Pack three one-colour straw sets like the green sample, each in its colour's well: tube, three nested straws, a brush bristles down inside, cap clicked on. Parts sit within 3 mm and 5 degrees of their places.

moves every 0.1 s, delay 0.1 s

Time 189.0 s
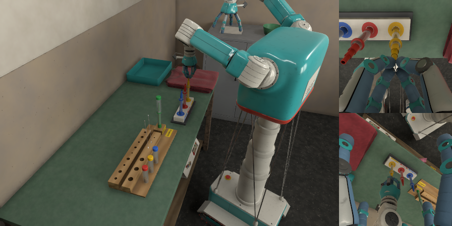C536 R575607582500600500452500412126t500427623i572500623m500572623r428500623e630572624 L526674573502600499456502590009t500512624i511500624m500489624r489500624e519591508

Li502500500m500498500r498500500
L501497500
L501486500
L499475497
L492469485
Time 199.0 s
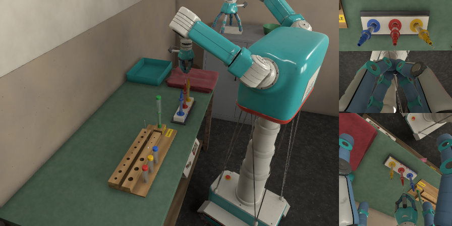C536 R574607582500600500452500412126t500427623i572500623m500572623r428500623e630572624 L520660555501600501456500590000t500505624i505500623m500493624r493500624e513576490

L501532499
L501517499
hold
hold
hold
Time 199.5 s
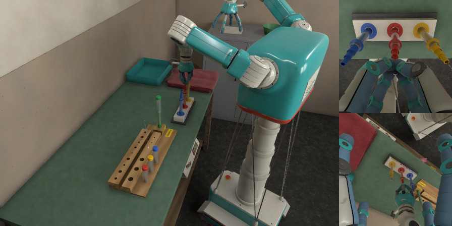C536 R574607582500600500452500412126t500427623i572500623m500572623r428500623e630572624 L520674555501600501456500590000t500505624i505500623m500493624r493500624e511584493

hold
Lt500499500i499500500m500501500r501500500
Lt500501500i501500500m500499500r499500500
Lt500502500i502500500m500498500r498500500
Lt500504500i504500500m500496500r496500500
Lt500505500i505500500m500495500r495500500
Lt500508500i507500500m500494500r493500500
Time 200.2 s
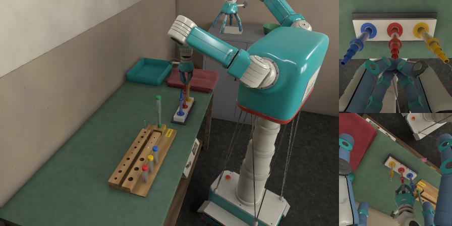C536 R575607582500600500452500412126t500427623i572500623m500572623r428500623e630572624 L520674555501600501456500590002t500507624i507500623m500491624r491500624e511584493

Li506500500
hold
Lr499500500
L500497499
L500488500
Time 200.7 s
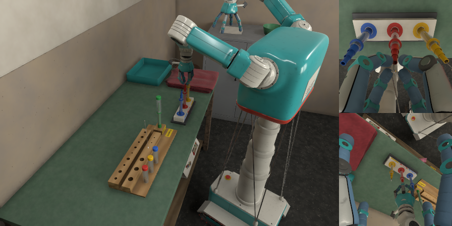C536 R575607582500600500452500412126t500427623i572500623m500572623r428500623e630572624 L520674555501600501456500590016t500515624i514500623m500485624r485500624e511584493

L500476498m500500499
L495470489
L489469478
L482475467e494481465
L478483459
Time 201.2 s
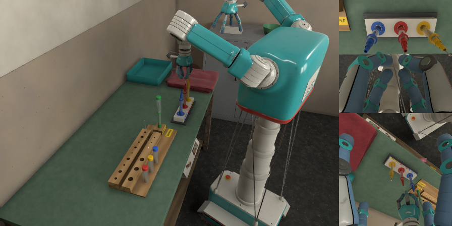C536 R575607582500600500452500412126t500427623i572500623m500572623r428500623e630572624 L516662549501600501456499590016t500515624i514500623m500485623r485500624e510577486

L476490455
L475492455
L474494454
L474494454
L475495454499500501500
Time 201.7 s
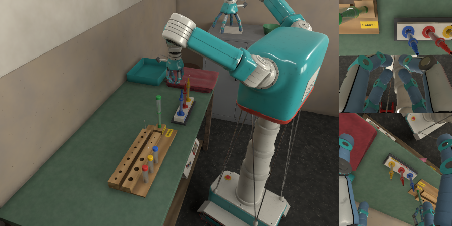C536 R574607582500600500452500412126t500427623i572500623m500572623r428500623e630572624 L503657525501600502456499590016t500515624i514500623m500485623r485500624e506573462

L475496455e502501458
L475496455
L475496455
L474497454
L475498454
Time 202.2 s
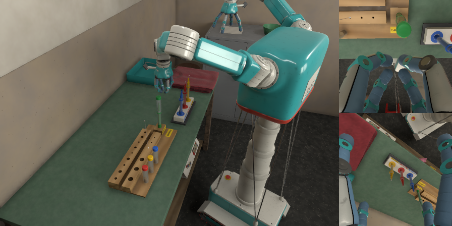C536 R575607582500600500452500412126t500427623i572500623m500572623r428500623e630571624 L490656501500600501456499590016t500515624i514500623m500485623r485500624e508575438

L475499455
L475501455
L475504455
L476508458
L482514468499500500500
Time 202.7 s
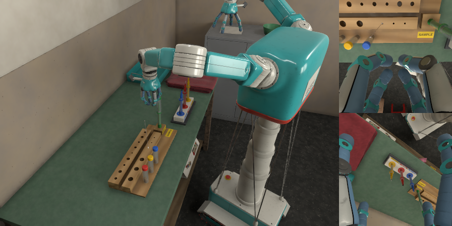C536 R575607582500600500452500412126t500427623i572500623m500572623r428500623e630572624 L476657476500600501456499590016t500515624i514500623m500485623r485500624e513582419

L489517480
L496512491
hold
L501499499
hold
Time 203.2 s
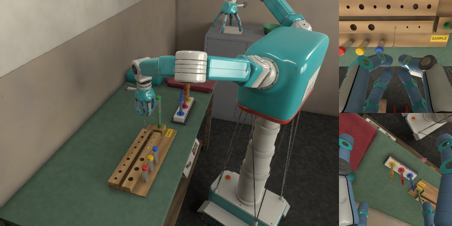C536 R574607582500600500452500412126t500427623i572500623m500572623r428500623e630571624 L472663469500600500456500590016t500515624i514500623m500485623r485500624e514585415

L500500500
L498507500
L496516500
L495521500e493509506
L496522500
